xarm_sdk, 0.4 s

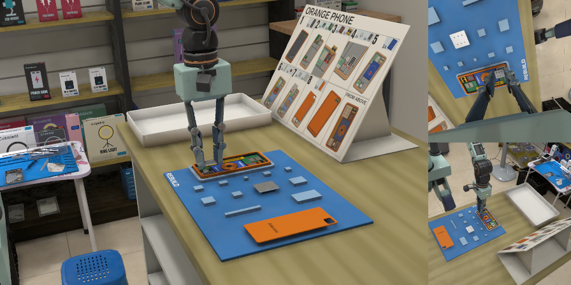R 487 155 54, 0 0 -100, -100 6 0, 24. Camera 150 -782 467, 33 87 -36, 93 -37 -7
arm.set_servo_cartesian([487.1, 155.4, 54.2, -179.8, -0.2, -93.3])
arm.set_gripper_position(150)

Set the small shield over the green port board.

arm.set_servo_cartesian([483.9, 188.1, 47.1, -179.8, 0.0, -93.2])
arm.set_gripper_position(136)
